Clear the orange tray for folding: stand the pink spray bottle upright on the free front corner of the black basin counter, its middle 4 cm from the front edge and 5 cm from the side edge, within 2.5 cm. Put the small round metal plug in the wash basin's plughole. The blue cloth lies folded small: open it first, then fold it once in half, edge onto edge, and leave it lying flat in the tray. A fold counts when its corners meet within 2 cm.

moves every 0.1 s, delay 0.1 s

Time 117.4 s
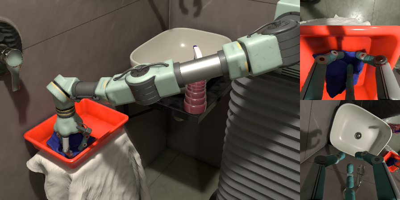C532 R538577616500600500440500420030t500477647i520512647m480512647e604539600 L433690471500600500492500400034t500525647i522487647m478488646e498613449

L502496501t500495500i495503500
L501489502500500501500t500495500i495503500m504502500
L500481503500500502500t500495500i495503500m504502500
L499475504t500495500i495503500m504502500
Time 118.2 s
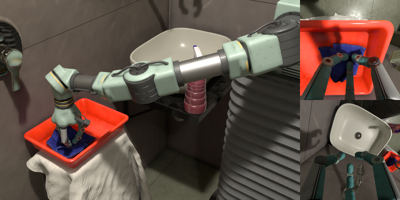C532 R538577616500600500440500420030t500477647i520512647m480512647e604539600 L431680473497600500492500400008t500511647i509495647m488493647e497608445

Lt500495500i495503500m504503500
L502497500t500495500i496502500m504502500
Lt500496500m505502500
Lt500496499i497502499m505503500
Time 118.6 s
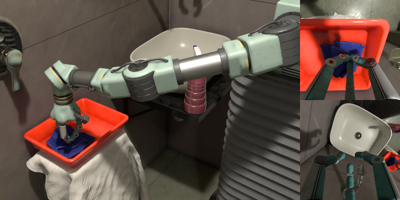C532 R538577616500600500440500420030t500477647i520512647m480512647e604539600 L431680473497600500492500400001t500507648i506496648m491495647e497607445

Li497503498m502501499
L503499499501501501500t500494497i493505496m505503496
L505501497502502501500m505503496
L508505494502504502500t500494497i493505496
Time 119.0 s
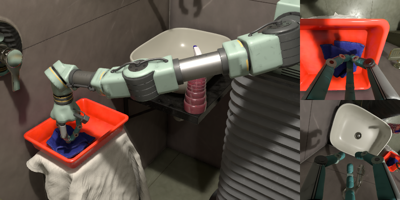C532 R538577616500600500440500420030t500477647i520512647m480512647e604539600 L431680473497600501491500400000t500507648i506496648m493496647e497608443

L511509492503506503500
L512513492504507503500
L510515493503505502500
L506515496
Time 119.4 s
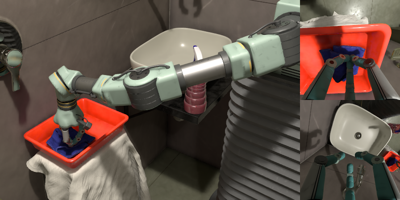C532 R538577616500600500440500420030t500477647i520512647m480512647e604539600 L434684471494600505484504401000t500506647i506496648m493496647e499610434

L503514499i494504496
L501512501t500495497
L501507501
Li494504497
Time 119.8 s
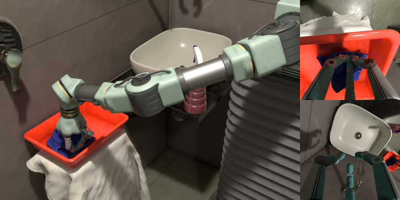C532 R538577616500600500440500420030t500477647i520512647m480512647e604539600 L434689471494600505483504402000t500506647i506496647m493496647e499613436

Lt500483490i479513485m520512486
Lt500472480i467520469m532519471
Lt500468476i463523461m536521464
hold
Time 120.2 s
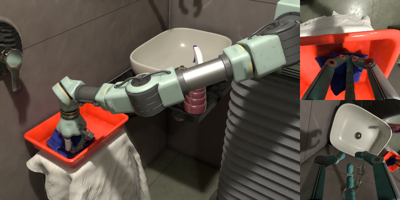C532 R538577616500600500440500420030t500477647i520512647m480512647e604539600 L434690471494600505483504402000t500505646i504496647m494497646e499613436

hold
hold
L501498500
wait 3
L501498501t500470477i465522463m534520466
L500498502t500483487i477515478m522513480
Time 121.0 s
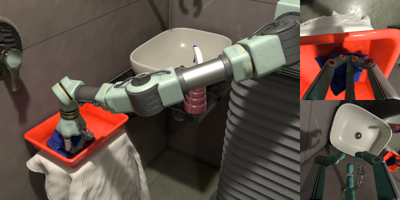C532 R538577616500600500440500420030t500477647i520512647m480512647e604539600 L434690471494600505483504402000t500505646i504496647m494497646e499613436

L499497502t500508497i503500495m498499496
L499497502t500519500i520490500m481489501
Lt500520501i521488501m481488502
L501498502t500518502i518490503
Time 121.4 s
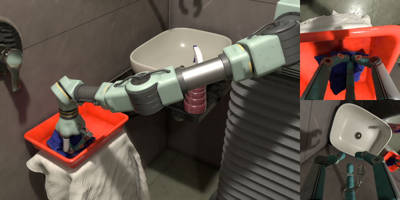C532 R538577616500600500440500420030t500477647i520512647m480512647e604539600 L433690471494600505483504402025t500520646i517490645m482490646e499613438

L501498502m492495501
L500498502
hold
L500497501
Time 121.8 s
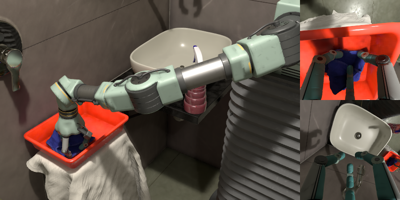C532 R538577616500600500440500420030t500477647i520512647m480512647e604539600 L433690472494600505483504402043t500530646i525486646m475485647e499613439

L500497501
hold
L501498501
L501498501
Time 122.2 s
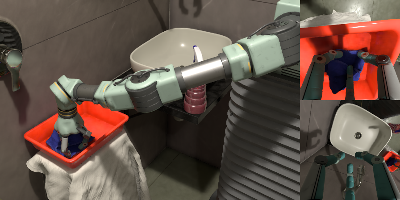C532 R538577616500600500440500420030t500477647i520512647m480512647e604539600 L432689472494600505483504402043t500530646i526485646m474485647e499613440

L500499501498500498500
L500501501496500496500
L500502502495500495500
L503501501496500495500
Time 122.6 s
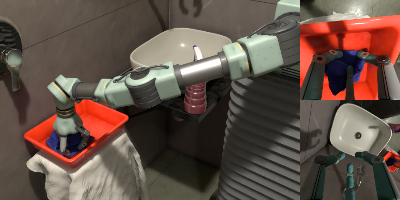C532 R538577616500600500440500420030t500477647i520512647m480512647e604539600 L431690472498600502483502401043t500530646i526485646m475485646e498613450

hold
L505499500i500499500
hold
hold
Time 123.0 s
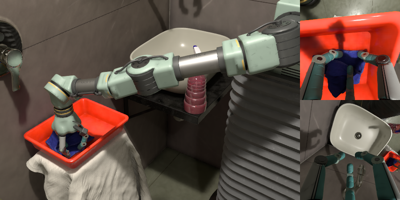C532 R538577616500600500440500420030t500477647i520512647m480512647e604539600 L431690473500600501483501401043t500530646i526485646m475486646e498612460

hold
Lm499499501
Lm498499501
Li501499501
L505499499m498498501
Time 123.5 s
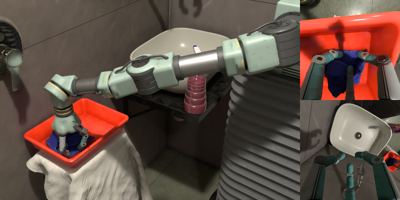C532 R538577616500600500440500420030t500477647i520512647m480512647e604539600 L431690473500600501483501401043t500530646i526485646m475486646e498612460

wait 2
Li501499500
hold
Lt500497500i497502500m503501500
Lt500496500i496502500m504502500
hold
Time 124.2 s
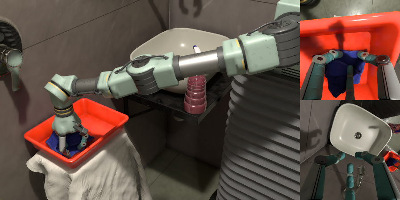C532 R538577616500600500440500420030t500477647i520512647m480512647e604539600 L431690473500600501483501401039t500528646i524486647m476486646e498612460

Lt500496500i496503500m504502500
Lt500496500i496503500m504502500
Lt500496500i496503500m504502500
Lt500496500i496502500m504502500
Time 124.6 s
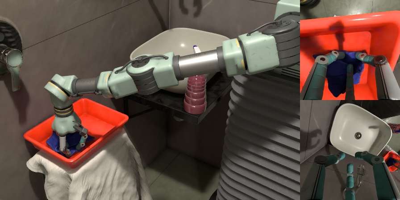C532 R538577616500600500440500420030t500477647i520512647m480512647e604539600 L431690473500600501483501401030t500523646i520489647m480488646e498612460

Lt500496500i496502500m504502500
Lt500496500i496502500m504502500
Lt500496500i495502500m504502500
Lt500496500i495502500m504502500
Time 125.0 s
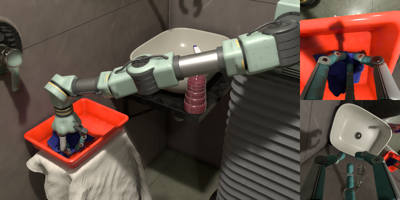C532 R538577616500600500440500420030t500477647i520512647m480512647e604539600 L431690473500600501483501401021t500518646i516491647m483490646e498612460

Lt500496500i495503500m504502500
Lt500496500i495503499m504502500
Lt500495500i495503499m504503500
Lt500495500i494503499m505503500
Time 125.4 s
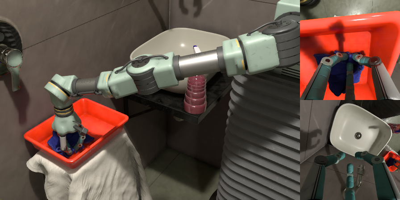C532 R538577616500600500440500420030t500477647i520512647m480512647e604539600 L431690473501600501483501401013t500514647i512493647m486492647e498612460

Lt500495500
Lt500494499i494503499m502501499
Lt500493499i498501499
Lt500492496i490506495m510506495
Lt500481488i476515482m525515484
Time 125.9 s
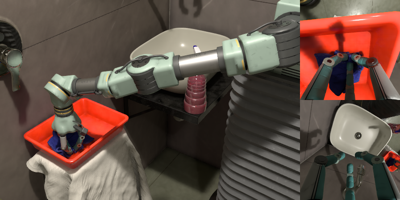C532 R538577616500600500440500420030t500477647i520512647m480512647e604539600 L431690473500600501483501401011t500511648i511493648m486492647e498611460

Lt500471479i464522468m536521470
Lt500468476i462523462m538522464
Lm537522465
Lt500469477
L504498499
L503493500500500501500
L502486502500500502500
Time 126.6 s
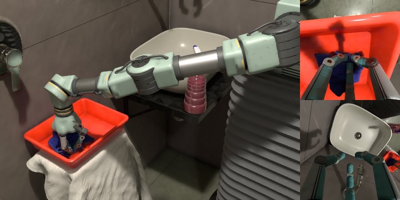C532 R538577616500600500440500420030t500477647i520512647m480512647e604539600 L431690473501600500483501401005t500510646i509494647m490494646e498611460

L501479503500500503500
R502499499 L501474504500500504500
L501474504
L501477504501500503500
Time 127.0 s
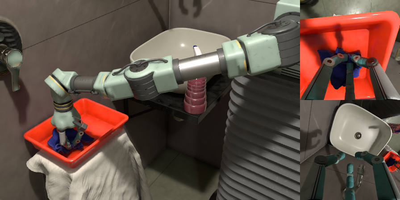C532 R538577616500600500440500420030t500477647i520512647m480512647e604539600 L430684474497600500483500401005t500510646i509494647m490494646e497609448

L501484503
hold
hold
hold
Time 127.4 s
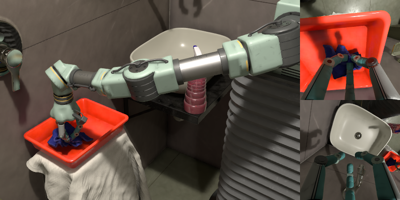C532 R538577616500600500440500420030t500477647i520512647m480512647e604539600 L430680475495600501483500401005t500510646i509494647m490494646e497608446

hold
hold
hold
L503497499
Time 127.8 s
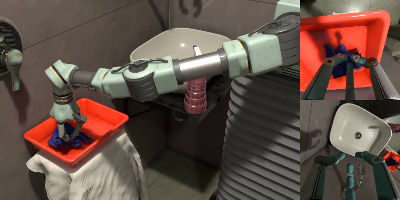C532 R538577616500600500440500420030t500477647i520512647m480512647e604539600 L430680475495600501483500401005t500510646i509494647m490494646e497608446

hold
hold
hold
hold
L503489502500503501500
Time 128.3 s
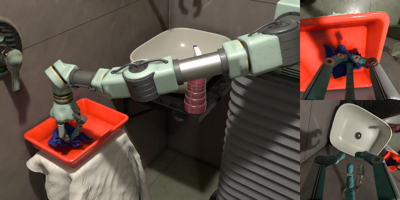C532 R538577616500600500440500420030t500477647i520512647m480512647e604539600 L430679475495600501483500401005t500510646i509494647m490494646e497608446

L504478504500505501500
L505461507499510501500e496481495
L506448509499513501500
L508439512499516501500i463523463
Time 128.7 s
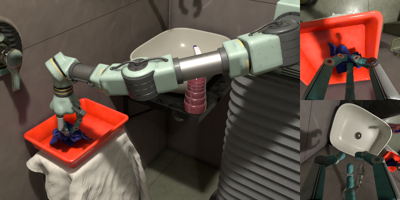C532 R538577616500600500440500420030t500477647i520512647m480512647e604539600 L431669477494600501473499404005t500509646i509494647m490494646e496603442

L511437515499518501500
L512445516499520500500
L512456516499521499500
L511466515499522499500
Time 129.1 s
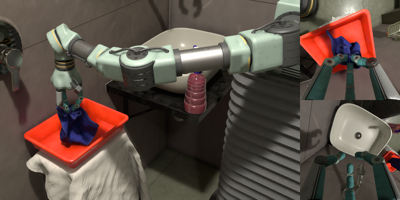C532 R538577616500600500440500420030t500477647i520512647m480512647e604539600 L434650482494600501452498412005t500509646i508494647m489495646e495595440

L512471516499522498500
L513472517499523498500
L514473518499523498500
L514473519499523499500
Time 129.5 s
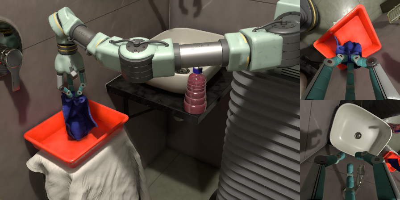C532 R538577616500600500440500420030t500477647i520512647m480512647e604539600 L437641488497600501430499428005t500509646i507493647m489495646e494591443

L515473519499523498500
L515474520499523498500i464523464
L516476520499523498500
L516480520499523499500
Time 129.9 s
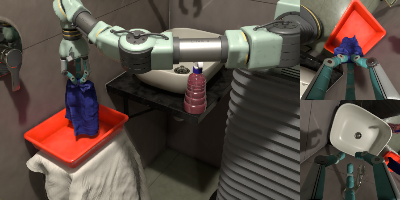C532 R538577616500600500440500420030t500477647i520512647m480512647e604539600 L442632495499600501413500450005t500509646i507493646m488496646e494587448

L517483520499523499500
L516487520499523499500
L516491520500523499500
L517495521500523500500
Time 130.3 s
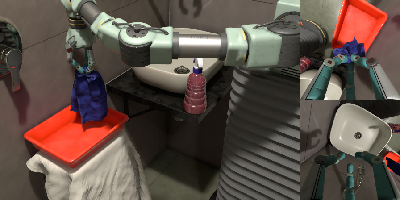C532 R538577616500600500440500420030t500477647i520512647m480512647e604539600 L446628502500600500403500476005t500509646i506493646m488496646e494585452

L517497520500522500500
L517499520500522500500
L516499519500521500500
L514500516500517500500
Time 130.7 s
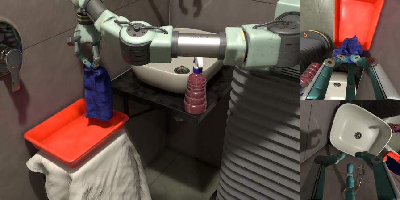C532 R538577616500600500440500420030t500477647i520512647m480512647e604539600 L451628509500600500400500502005t500509646i505492646m487497646e494586455

L511499512500512500500
L507499507500507500500
hold
hold
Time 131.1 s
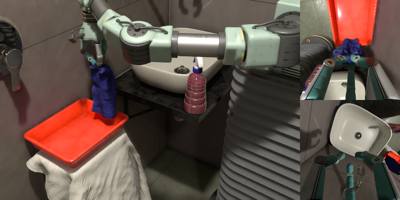C532 R538577616500600500440500420030t500477647i520512647m480512647e604539600 L454628513500600500401500513005t500509646i505492646m487497646e494587457

hold
hold
hold
hold
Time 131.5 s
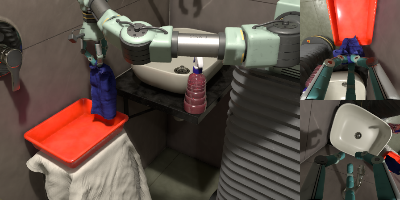C532 R538577616500600500440500420030t500477647i520512647m480512647e604539600 L454628513500600500401500514005t500509646i505492646m487497646e494587457

L501499499
hold
hold
hold
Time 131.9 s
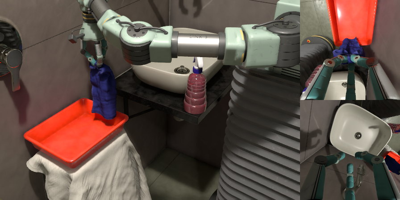C532 R538577616500600500440500420030t500477647i520512647m480512647e604539600 L454628513501600500401501513005t500509646i505492646m487497646e494587457

hold
hold
hold
hold
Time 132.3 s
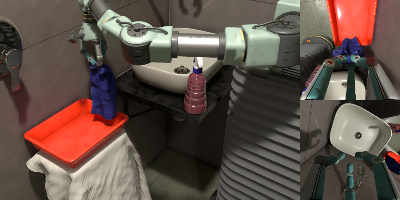C532 R538577616500600500440500420030t500477647i520512647m480512647e604539600 L454628513501600500401501513005t500509646i505492646m487497646e494587457

hold
hold
hold
hold
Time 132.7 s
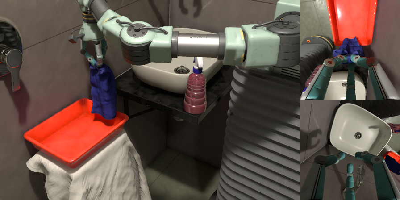C532 R538577616500600500440500420030t500477647i520512647m480512647e604539600 L454628513500600500401501513005t500509646i505492646m487497646e494587457

hold
hold
L502502503500503500500
L502507507500507500500
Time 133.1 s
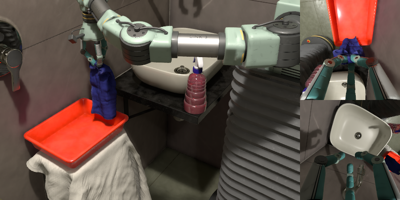C532 R538577616500600500440500420030t500477647i520512647m480511647e604539600 L454629513500600500401500514005t500509646i505492646m487497646e494587457

L502513513500511500500
L501516515500513500500
L500518509500510501500
L498519499500506501500
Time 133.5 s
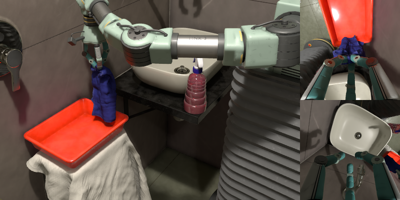C532 R538577616500600500440500420030t500477647i520512647m480512647e604539600 L453635517500600500404501528005t500509646i505492646m487497646e495591462

L495518487
L492518478
L489519472
L488522470499499501500
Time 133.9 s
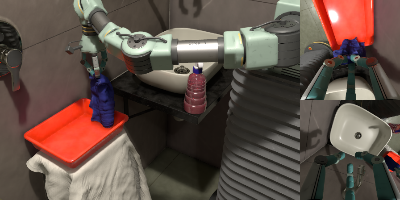C532 R538577616500600500440500420030t500477647i520512647m480512647e604539600 L450641511500600500404500529005t500509646i505492646m487497646e495596458

L486526470498497502500
L484529469497496504500
L483531470497496504500
L483532469497496505500
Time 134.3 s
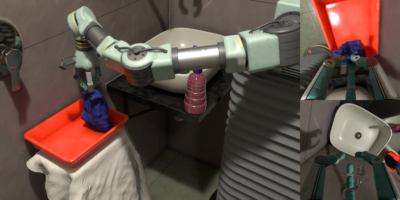C532 R538577616500600500440500420030t500477647i520512647m480511647e604539600 L444653499497600496403498525005t500509646i505492646m487497646e495602452

L483532470497496504500
L483533470497495505500
L483533471497495504500
L483534472497495505500
